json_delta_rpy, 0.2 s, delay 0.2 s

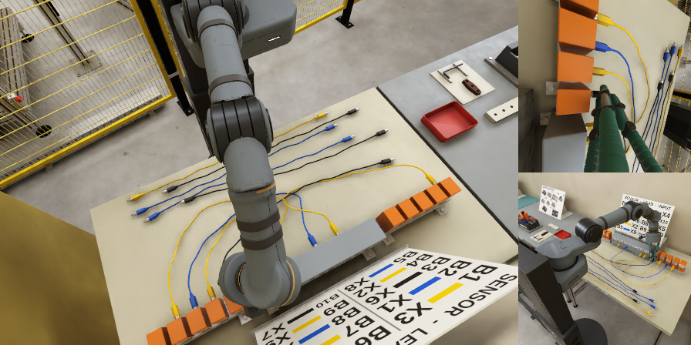R 599 -255 934, -28 -27 -92, -55 -74 39, 19. Base. Camera 730 -199 1683, -42 17 -89, 44 90 -4

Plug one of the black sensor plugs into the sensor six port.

{"arm": {"position": {"x": -5.6, "y": -1.7, "z": 0.0}, "grip": 0.08}}
